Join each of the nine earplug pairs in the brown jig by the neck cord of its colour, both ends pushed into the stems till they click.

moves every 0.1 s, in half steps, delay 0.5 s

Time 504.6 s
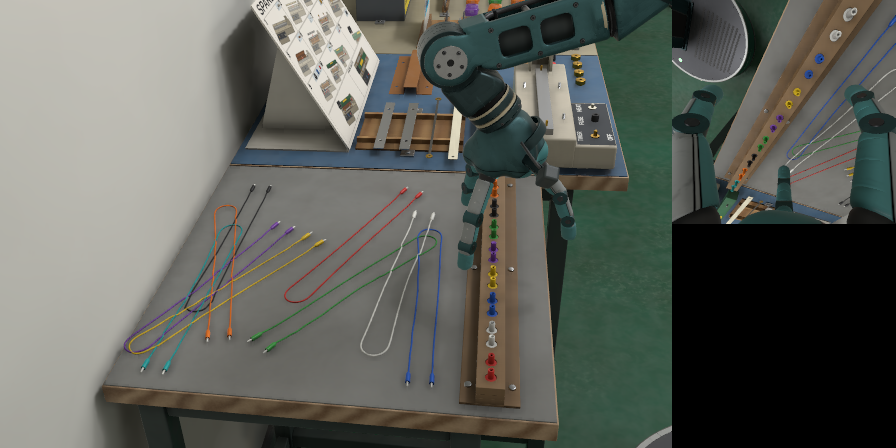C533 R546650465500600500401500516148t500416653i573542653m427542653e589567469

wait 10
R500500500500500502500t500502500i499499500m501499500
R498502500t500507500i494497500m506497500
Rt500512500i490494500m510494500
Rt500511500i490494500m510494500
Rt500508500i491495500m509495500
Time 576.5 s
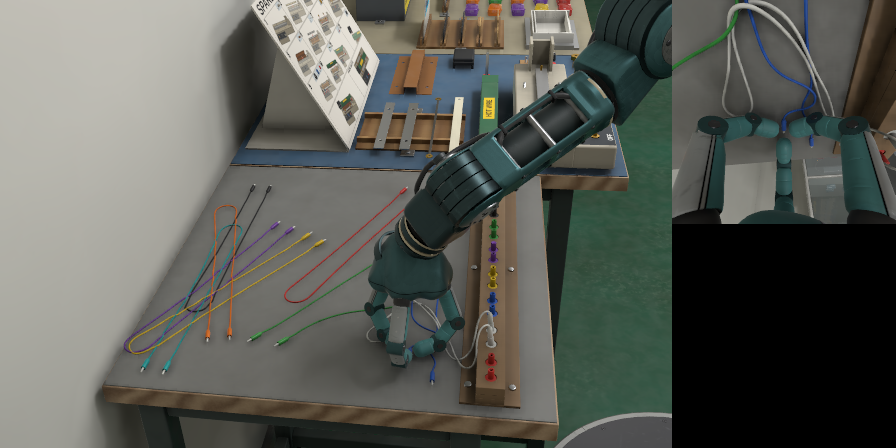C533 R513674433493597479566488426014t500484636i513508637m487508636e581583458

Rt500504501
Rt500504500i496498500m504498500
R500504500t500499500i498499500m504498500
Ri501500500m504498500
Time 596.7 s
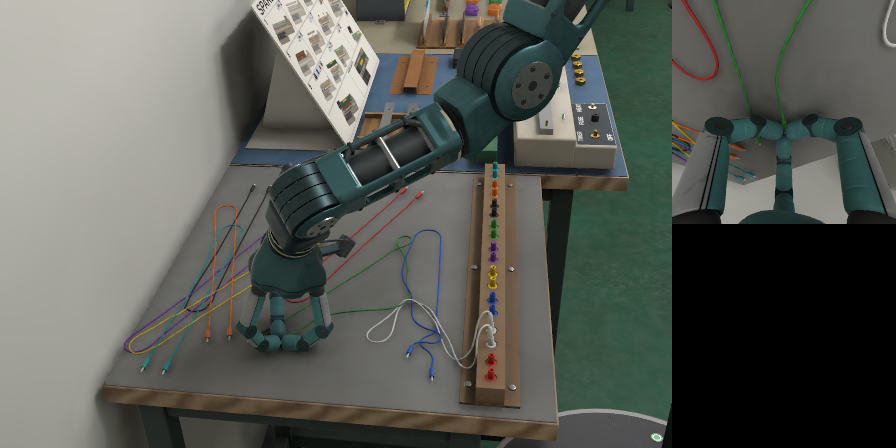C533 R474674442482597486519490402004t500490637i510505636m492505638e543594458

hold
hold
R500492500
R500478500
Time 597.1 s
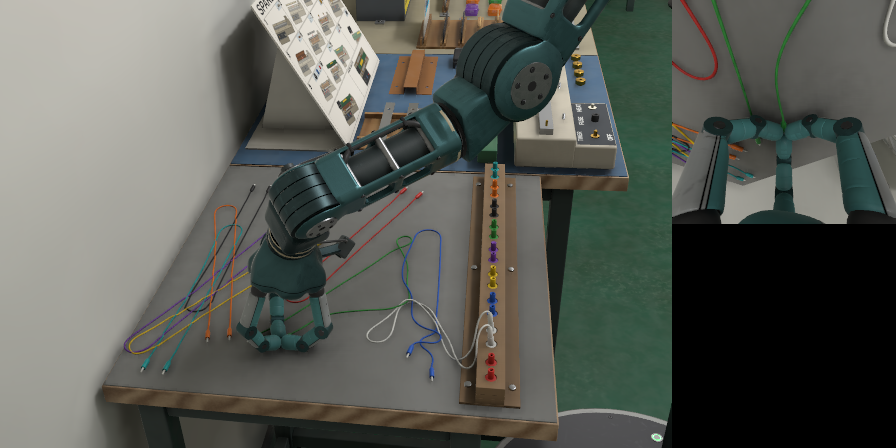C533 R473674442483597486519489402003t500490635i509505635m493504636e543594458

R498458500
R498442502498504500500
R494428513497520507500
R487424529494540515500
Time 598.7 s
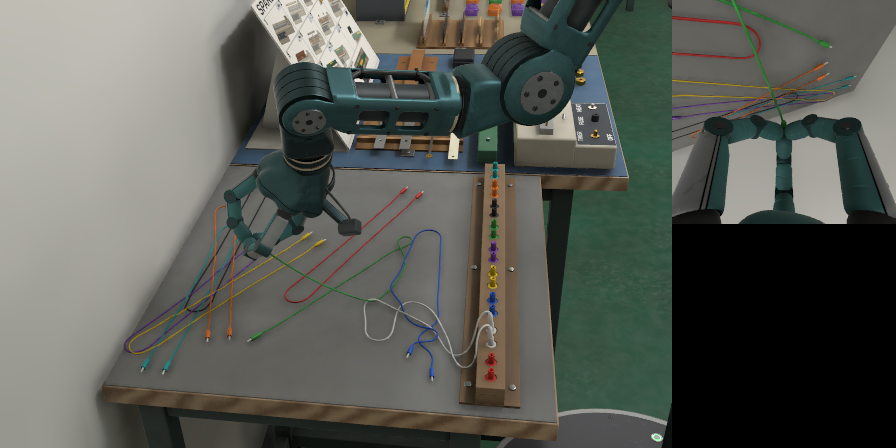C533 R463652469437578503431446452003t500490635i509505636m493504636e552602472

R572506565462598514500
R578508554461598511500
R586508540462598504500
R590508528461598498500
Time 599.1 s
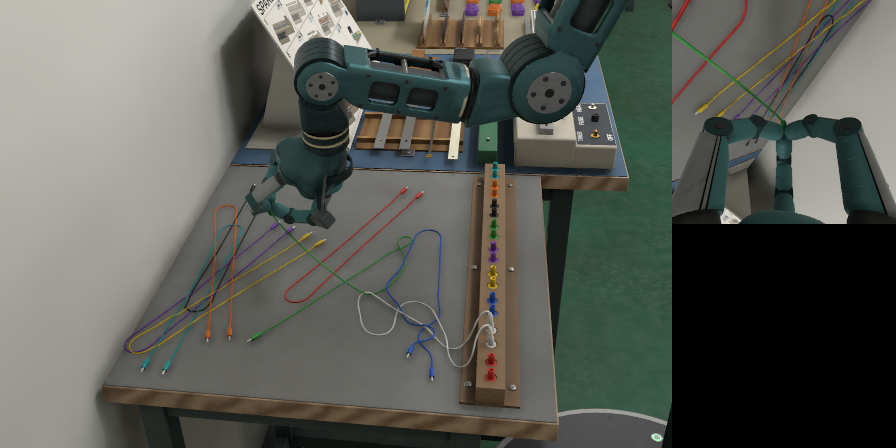C533 R470652491439573531431432524003t500490635i509505636m493504636e558605479

R589508513461598496500
R585506502461598498500
R579502487461598496500
R575500473456596493500
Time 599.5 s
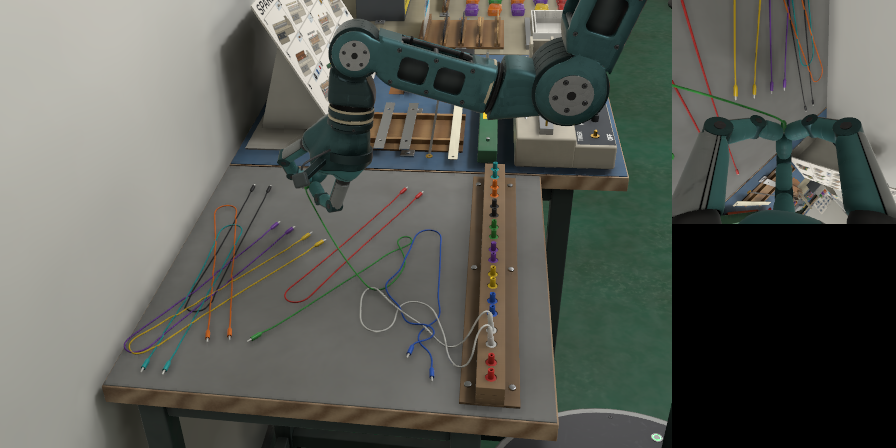C533 R486653506462579547478442579003t500490635i509505636m493504636e568609483

R568496460452592490500
R563494451451590488500
R554494448454584481500
R547496452458572477500
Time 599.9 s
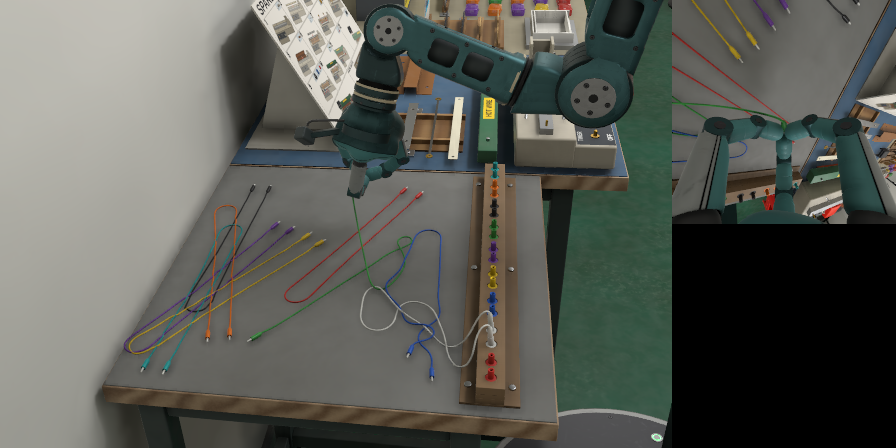C533 R506655509495593537541468585003t500490635i509505636m493504636e577610484

R535506466470550481500t500503499
R521514480484530487500
R511512490492514491500
R504504497497504496500
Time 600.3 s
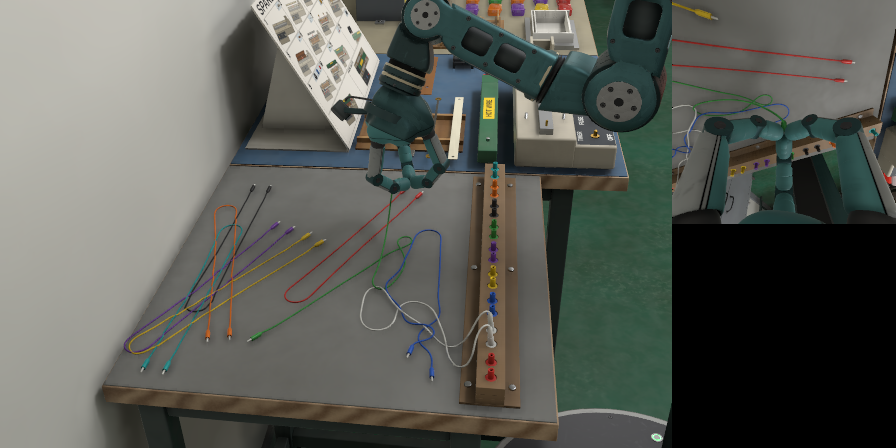C533 R522654500515599497588488545002t500490635i509505636m493504636e586611482

hold
R498500500
B499500500
B490500500
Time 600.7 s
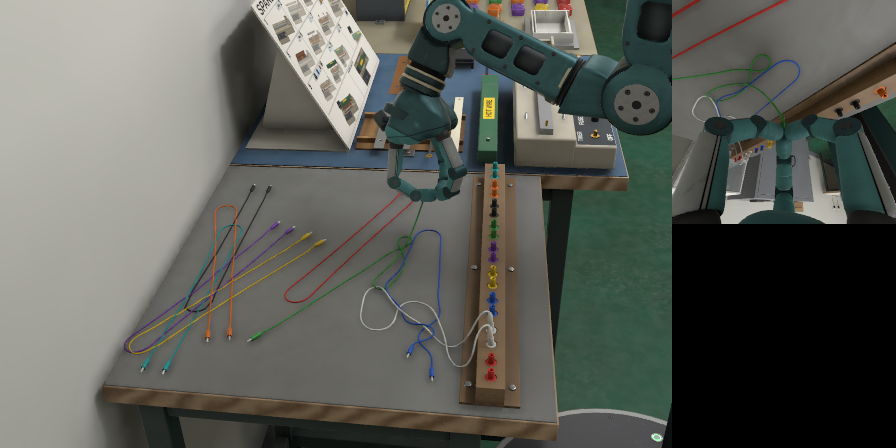C533 R529654492521593469598482512002t500490635i509505636m493504636e591612480

B476500500
B461500500
B453500500
B453500500
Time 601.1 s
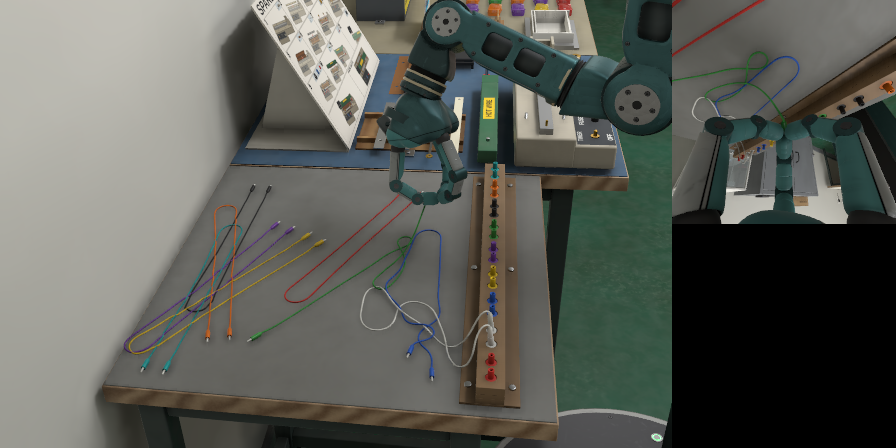C533 R530655491522591466598480509002t500490635i509505636m493504636e591612480

B461500500
Rt500502499i494496494 B475500500
hold
hold
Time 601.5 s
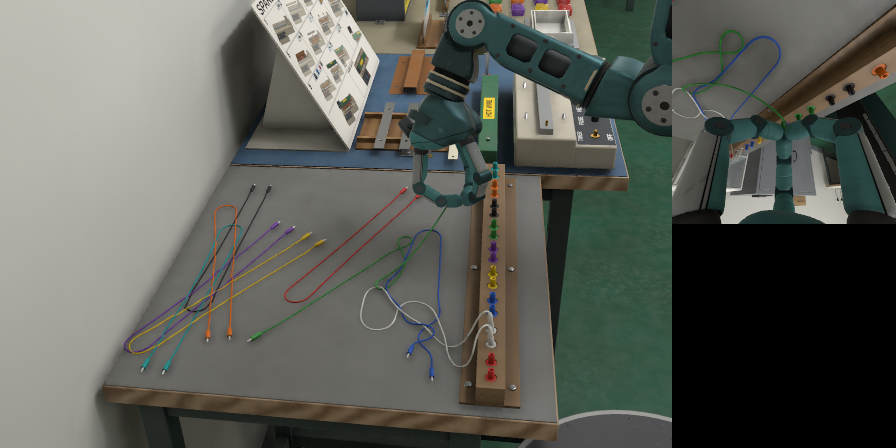C533 R541656489523591466597479509002t500490635i509505636m493504636e600612478

hold
hold
hold
hold
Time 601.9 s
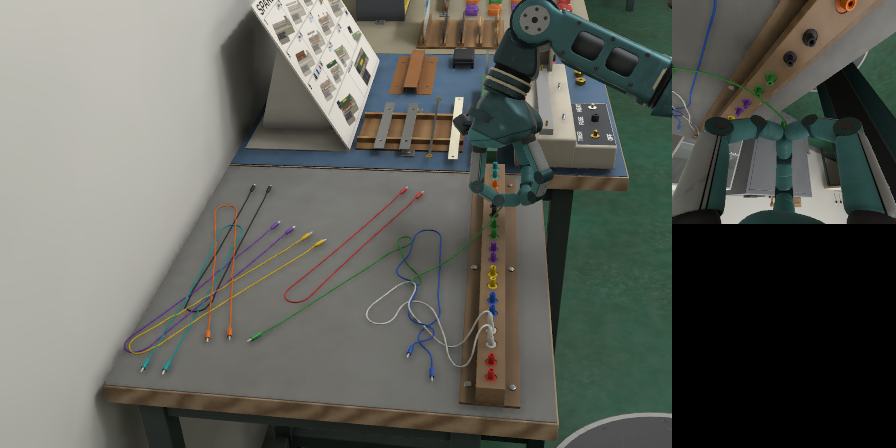C533 R558655486521592466598481509002t500490635i509505636m493504636e617612475

hold
hold
R483506493
R471510485
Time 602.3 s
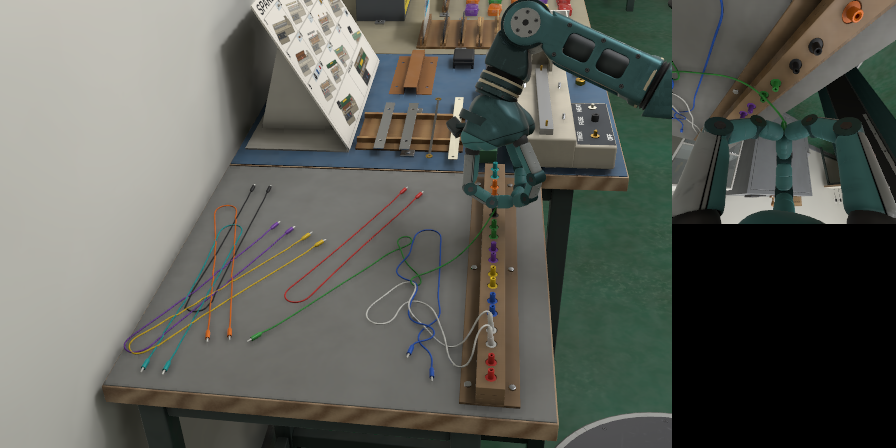C533 R555656487522591466598480509002t500490635i509505635m493504636e617612476

R468510481
R471510485500500500500
R482506491
R493502497
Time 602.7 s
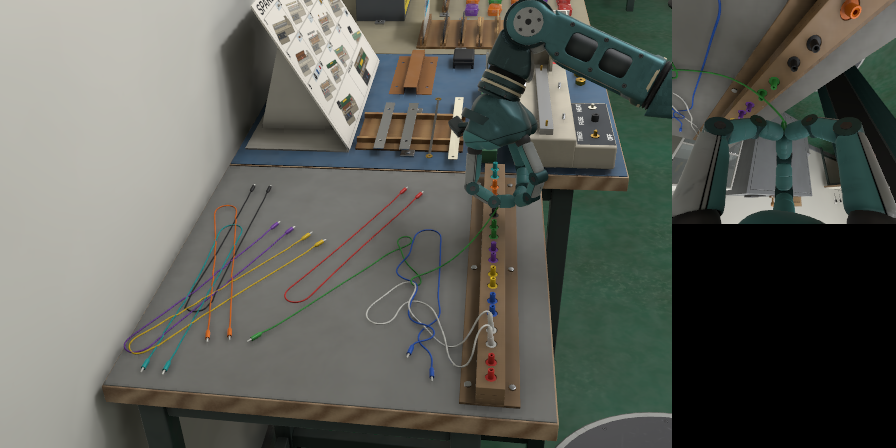C533 R555656487522591466598480509002t500490635i509505635m493504636e617612475

Rt500502500i493495494
hold
hold
hold
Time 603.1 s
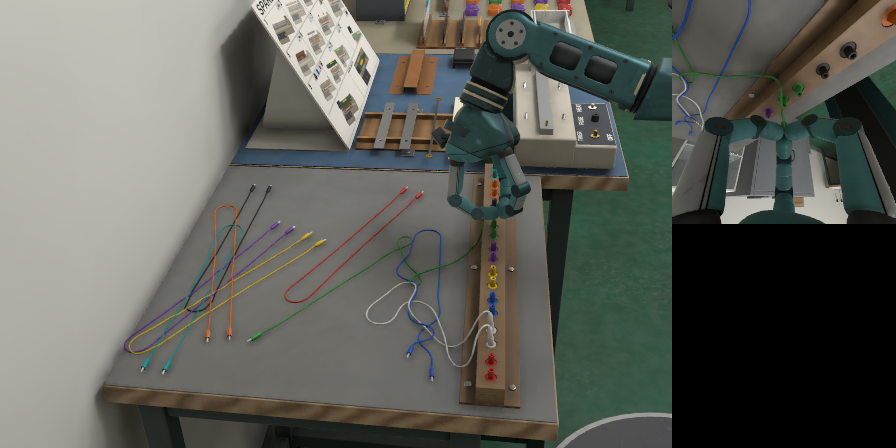C533 R549658483523591466597479509002t500490635i509505635m493504636e613612477

R504518499
R508536499
R508534499
R504522499
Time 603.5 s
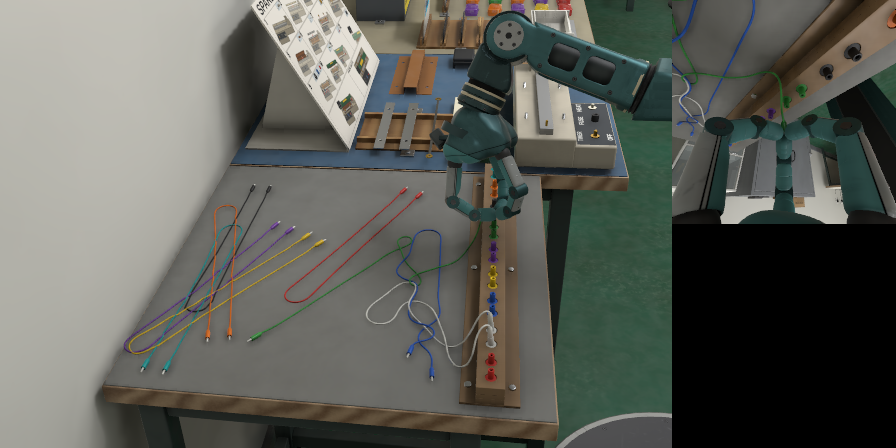C533 R549658483522591466597480509002t500490635i509505636m493504636e613612477

R502516500
R500514502
R502516502
R500516502
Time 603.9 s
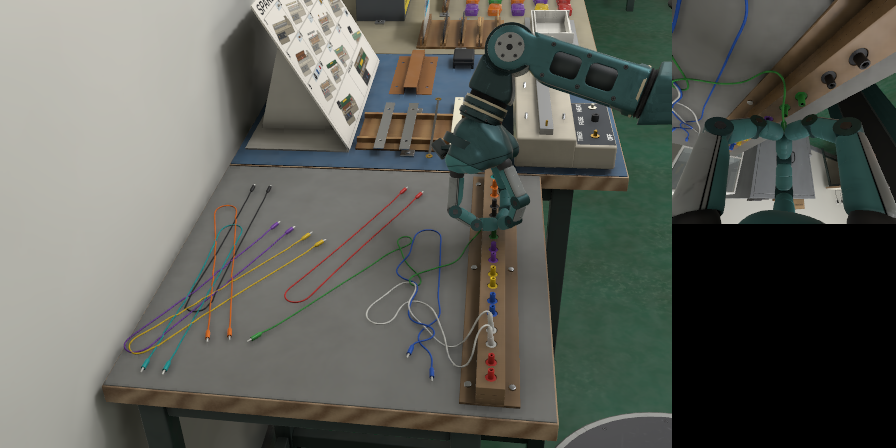C533 R550662483522591466597479509002t500490635i509505636m493504636e614612477

R499514504i495496496
R495506507
R491506510
R490504512
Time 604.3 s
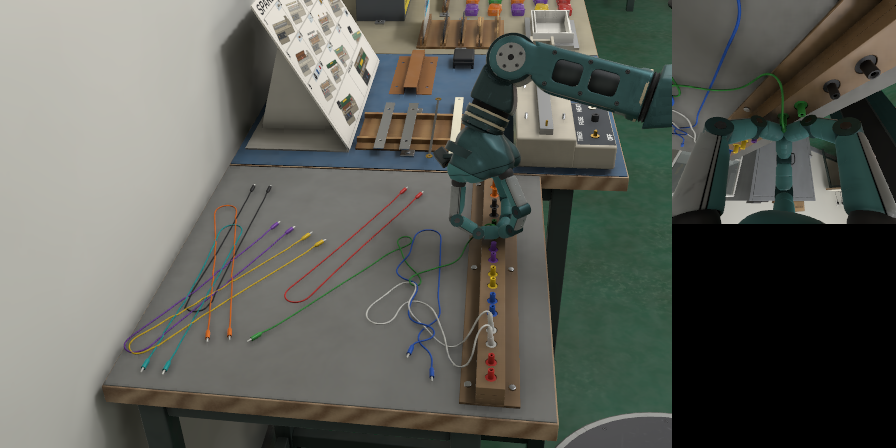C533 R550666483522591466598480509001t500490635i508505634m494504636e614612476

hold
hold
R493500505t500504498i493494494m506497495
R496494501t500509495i487491489m511493490
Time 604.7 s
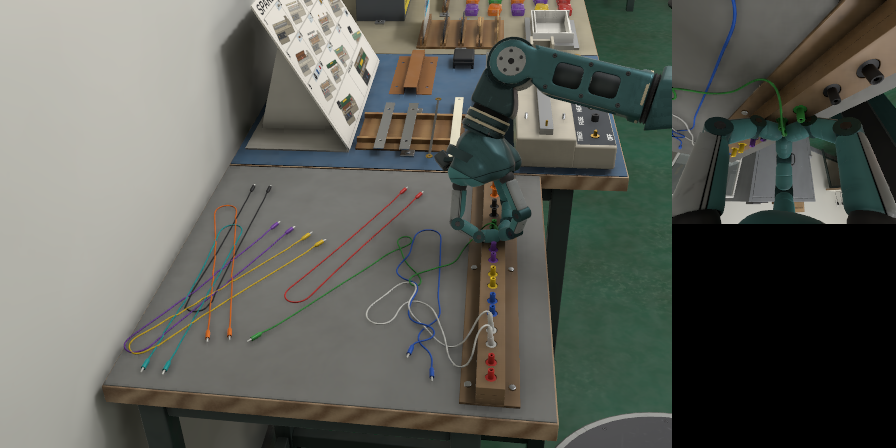C533 R550667483522591466598480509000t500490635i508505634m495503635e615612476

R496486501t500512491i483489483m516491484
R496476501t500512491i482489483
R500466498501494504500t500513492i482488482m516491483
R502462500502486512500i482488482
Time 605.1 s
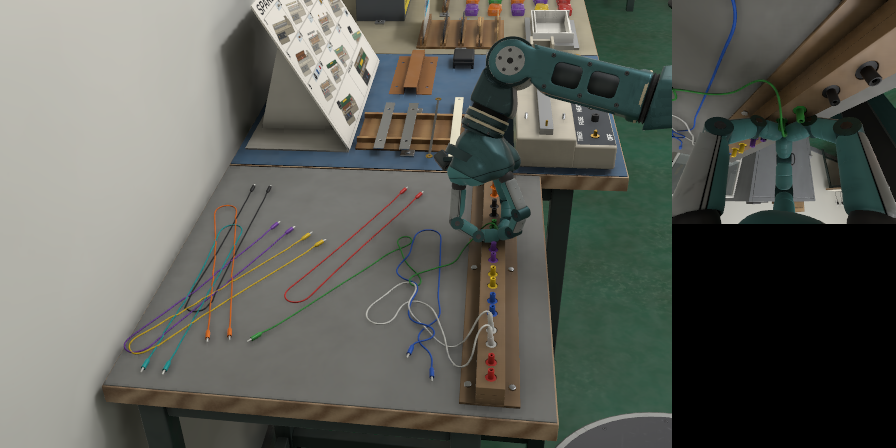C533 R550667483522591466597480509000t500490635i508505634m495503635e614612477

R504474501504470524500i481488482
R503490504508456535500
R503498504511448541500
R501500504513444540500
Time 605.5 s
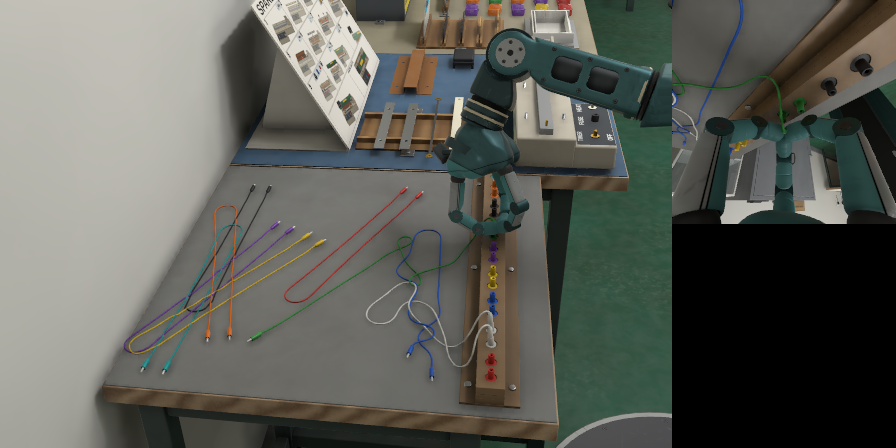C533 R550663483522592466598480509000t500491635i508505634m496502635e614612476

R503502504516444538500
R503502504520444535500
R501500506524444533500
R501500506525446528500
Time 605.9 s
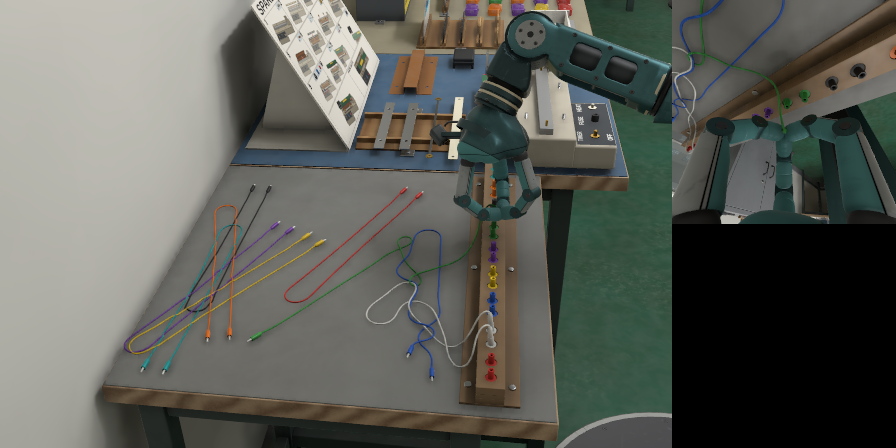C533 R550659484510596475594499534000t500491635i508505635m496502635e618612475

R501502504522456523500
R502502502515468516500
R500500502508484509500
hold
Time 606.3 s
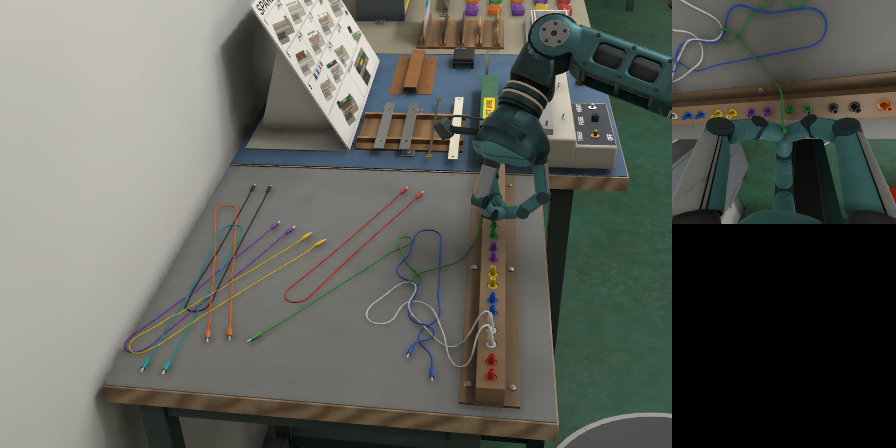C533 R550659485490599488569515571000t500491635i508505635m496502635e624611471

hold
hold
R495482505501500496500
R486468512501502492500
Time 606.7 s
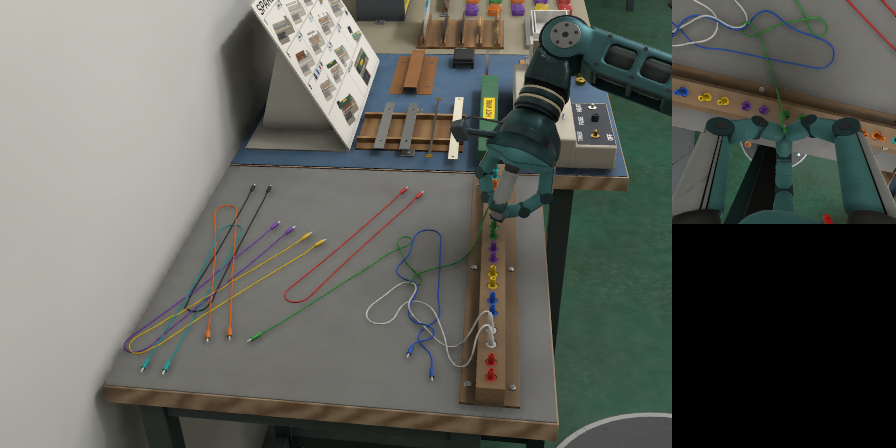C533 R550659486477597497543513589000t500491635i508505635m496502635e627611469

R457484536499504480500
R431512558499508468500
R415526571499510460500
R413532571501510459500
R421532564502510465500
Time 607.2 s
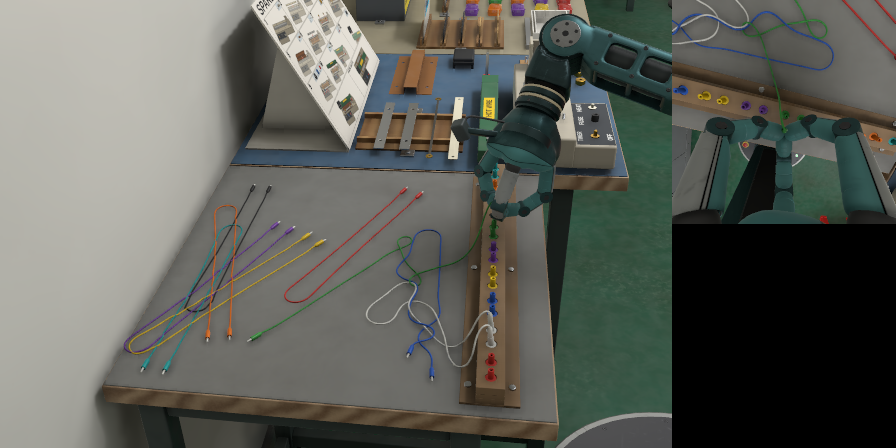C533 R550658486476597498542512590000t500491635i508505635m496502635e627611470

R436534553501508469500
R459536535503506479500
R481538517503502491500
R497532505502500498500
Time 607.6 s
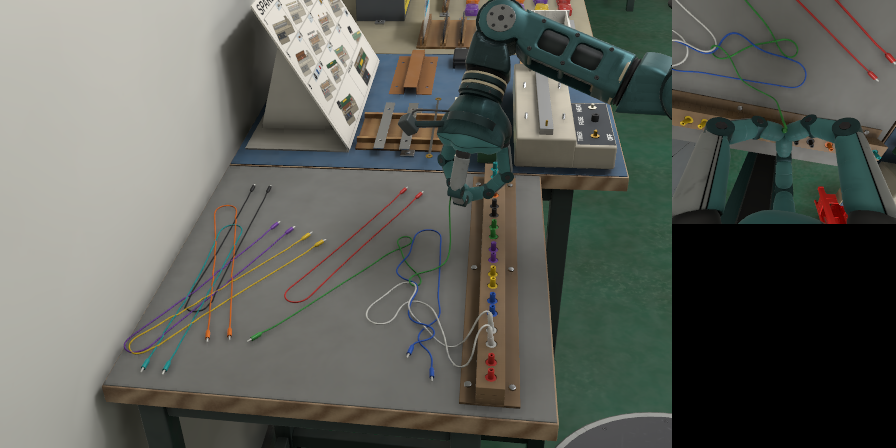C533 R537658497498600498549502587000t500491635i508505635m496502635e604610482

hold
hold
R500500500
hold
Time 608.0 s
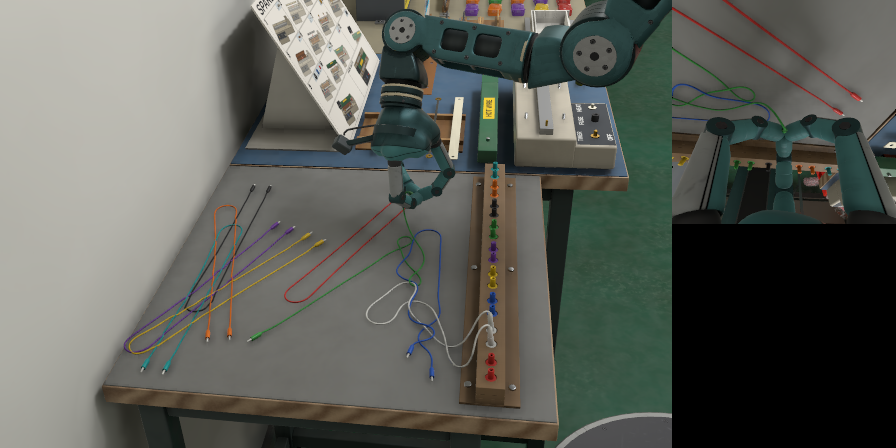C533 R524666509522598499553489584000t500491635i508505635m496502635e579600495

R500502500
R500508500
R500514500
R500516500
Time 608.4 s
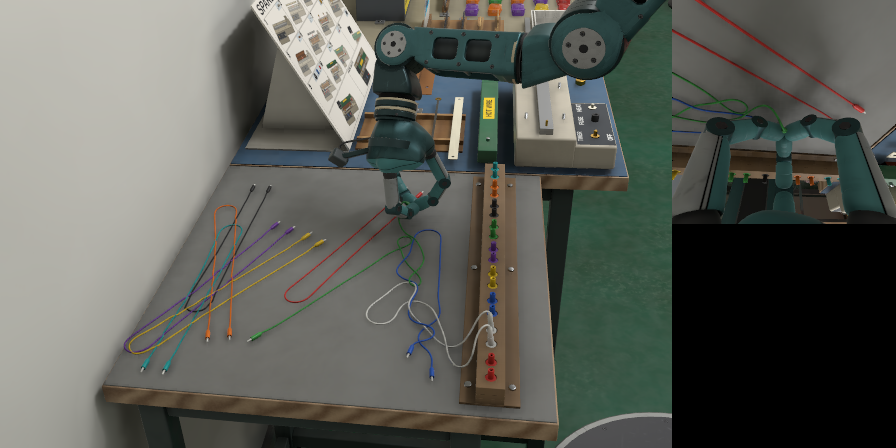C533 R523670510523597499553488584000t500491635i508505635m496502635e577599495

R500516500t500509494i486491488m512493488
Rt500503498i495497497m504498497
Rt500499500i500500501m499500500
Rt500498500i501501500m499501500
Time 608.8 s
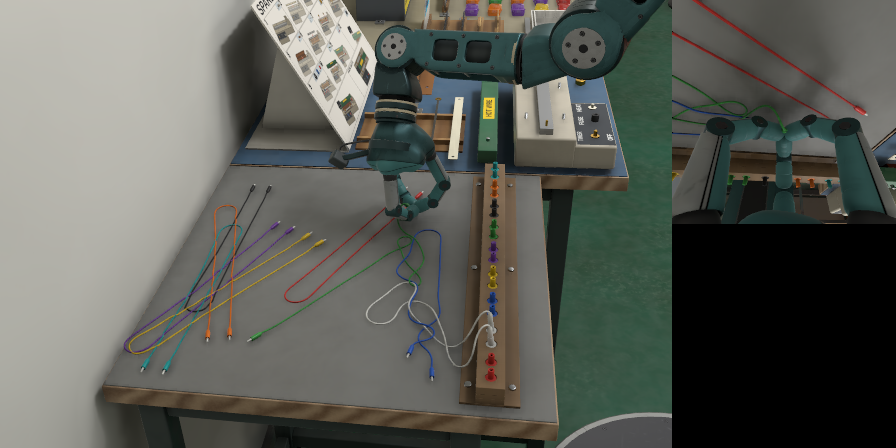C533 R523671510523597499553488584000t500491635i508505635m496502635e577599496

Rt500498500i501501500m498501500
Rt500498499i502501499m498501499
Rt500496500i504502500m494503500
Rt500496500i504502500m493504500
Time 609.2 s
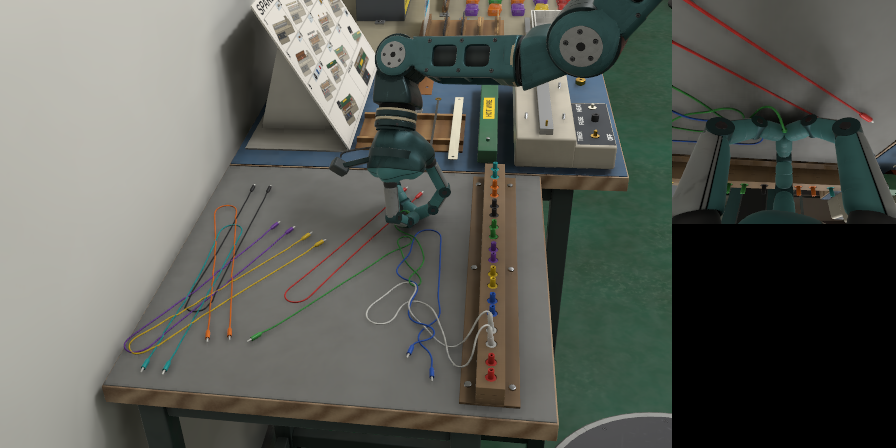C533 R523673510523597499553488584000t500491635i508505635m496502635e576599496

Rt500498501i502501501m494503501
hold
R500496500
R500482500
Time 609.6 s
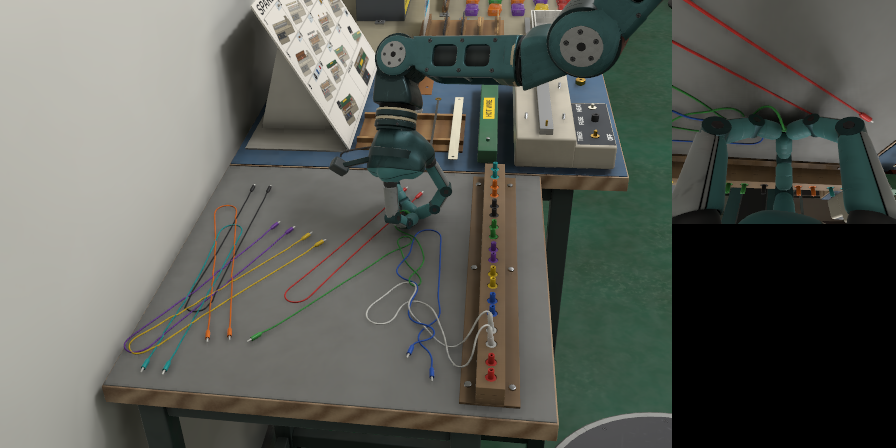C533 R523673510523597499553488584005t500487635i511506635m494504635e576599496

R500468500
R500464500
R502468500
R502480500
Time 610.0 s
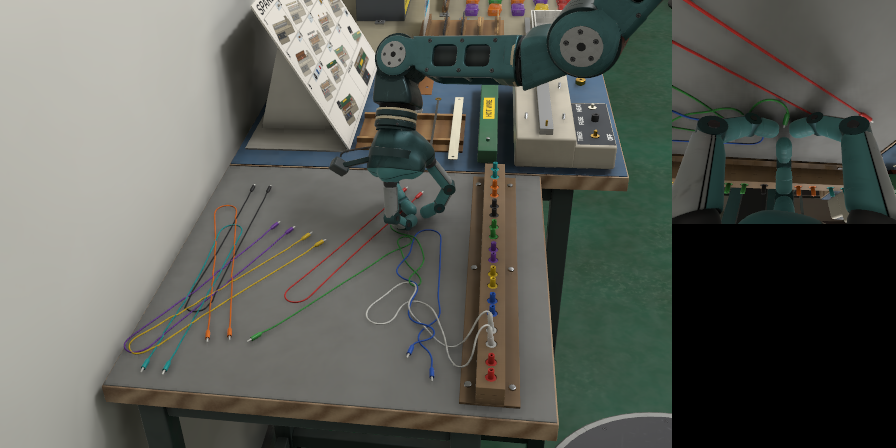C533 R523673510523597499553488584014t500485636i514508636m487507636e576599496

R500494500
hold
hold
R490480502498516500500
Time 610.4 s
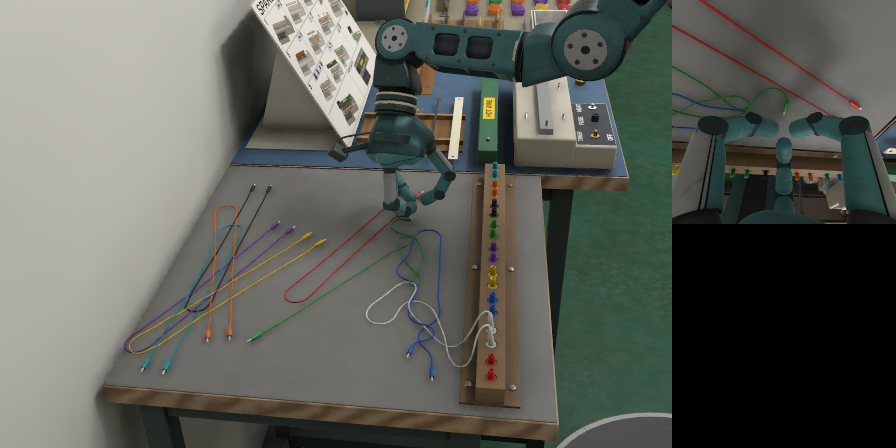C533 R523667510522597499553488584014t500485636i513508636m487507636e578599495

R483468505498530500500
R487492504500526500500
R494524501500514500500
R498526500500506500500
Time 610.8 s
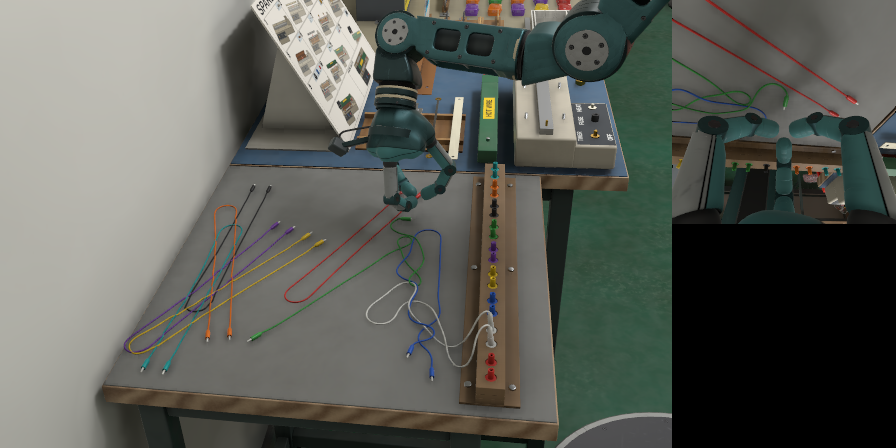C533 R523665510523597499553488584014t500485636i513508636m487507636e578600495

hold
hold
hold
R502518500
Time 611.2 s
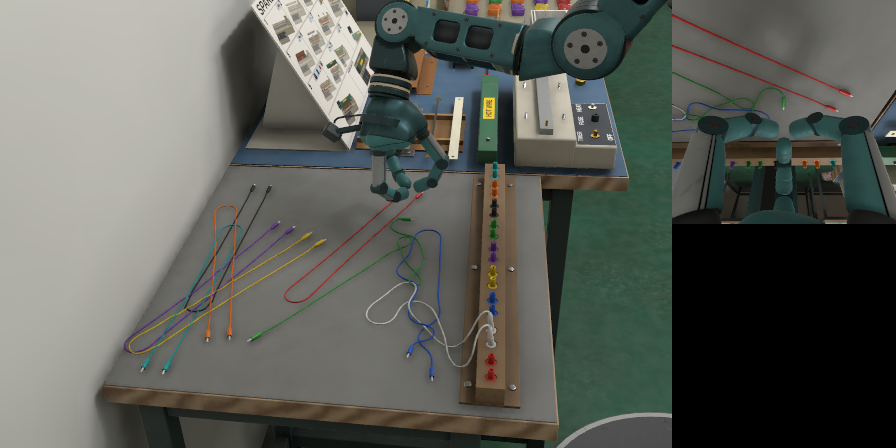C533 R521663510522597495566489574014t500485636i513508636m487507636e578599496

R502536498
R500538500
R498530500
R500522500
R500516500
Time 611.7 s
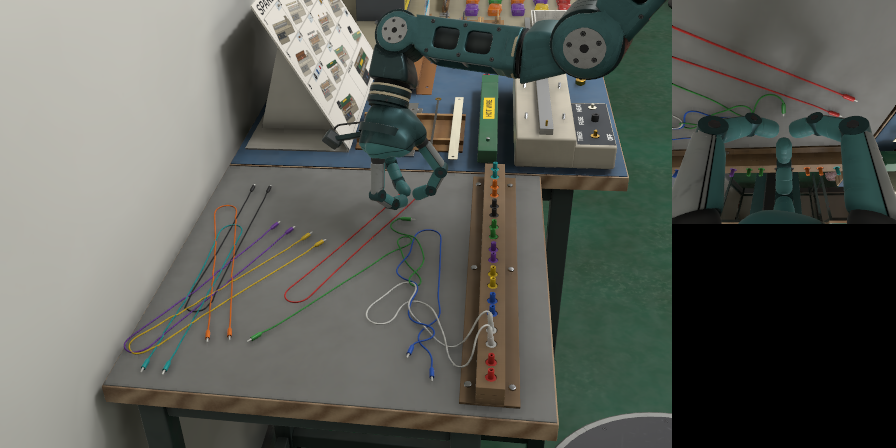C533 R520665510522597494567489573014t500485636i513508636m487507636e578599496

hold
Ri500500501
hold
Rt500504501i497498501m504498501
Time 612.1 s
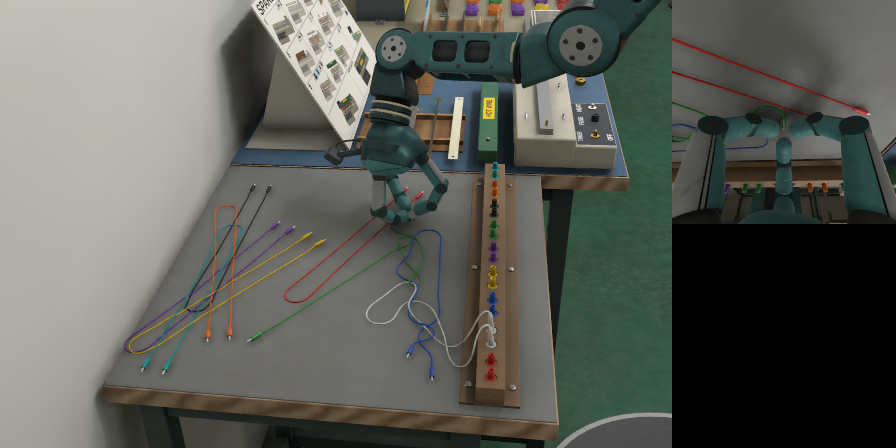C533 R520673510522597494567489573014t500485636i513508636m487507636e576598497

hold
R502504498t500504501i496498501m504498500
Rt500504500i496498500m505497499
Rt500499500i501500500
Rm505497500
